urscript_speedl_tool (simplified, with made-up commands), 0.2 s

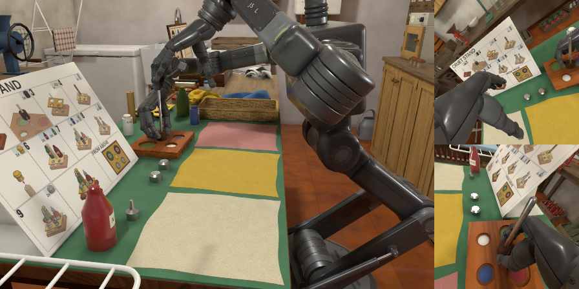R -171 343 986, 27 93 -26, -69 0 -73, 25, tips 15 23 125, 24 62 126, 6 64 125, -10 43 56, -22 42 51. L -70 149 769, 0 100 0, 100 0 3, 96, tips 15 12 123, 21 -106 124, 4 -106 125, -13 -107 122, -28 -104 102. Base. Camera 385, 0 36 93, 100 0 0

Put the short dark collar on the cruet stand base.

right: speedl(in_tool([0.000, 0.000, 0.000, 0.00, 0.00, 0.00]), a=5)
right: rq_move(165)
right: set_thumb([0.000, -0.021, 0.000])
right: set_index([0.000, 0.030, -0.001])
right: set_middle([0.000, 0.025, 0.000])
right: set_ring([0.001, -0.006, 0.007])
right: set_little([0.000, 0.000, 0.000])
left: speedl(in_tool([0.000, 0.000, 0.000, 0.00, 0.00, 0.00]), a=5)
left: rq_move(0)
left: set_thumb([0.000, 0.000, 0.000])
left: set_index([0.000, 0.000, 0.000])
left: set_middle([0.000, 0.000, 0.000])
left: set_ring([0.000, 0.000, 0.000])
left: set_little([0.000, 0.000, 0.000])
set_base([0.000, 0.000, 0.00])
